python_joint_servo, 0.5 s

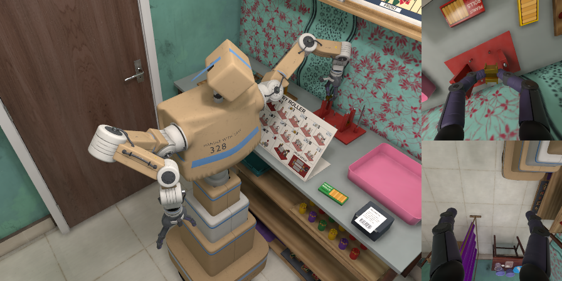R joints -14 134 16 133 -56 27 64, 273 -383 229, 0 0 -100, 0 100 0, 126, tips 0 -74 146, 0 74 147. L joints 37 120 -70 69 -70 33 28, 42 742 183, 0 0 -100, -92 38 0, 16, tips 0 16 145, 0 -16 146. Torso joints 504. Base. Camera 899 -677 1345, -58 42 -69, 60 80 -2
right.servo_j([-0.236, 2.339, 0.282, 2.322, -0.979, 0.477, 1.113])
right.gripper.move(0.126)
right.move_thumb(0.000, -0.074, 0.146)
right.move_index(0.000, 0.074, 0.147)
left.servo_j([0.647, 2.088, -1.229, 1.207, -1.214, 0.574, 0.484])
left.gripper.move(0.016)
left.move_thumb(0.000, 0.016, 0.145)
left.move_index(0.000, -0.016, 0.146)
torso.move(0.504)
base.move(0.000, 0.000, 0.000)

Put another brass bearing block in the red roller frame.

right.servo_j([-0.236, 2.337, 0.280, 2.323, -0.980, 0.474, 1.111])
left.servo_j([0.563, 1.974, -1.316, 0.895, -1.175, 0.710, 0.680])
left.gripper.move(0.001)
left.move_thumb(0.000, -0.015, 0.126)
left.move_index(0.000, 0.029, 0.114)
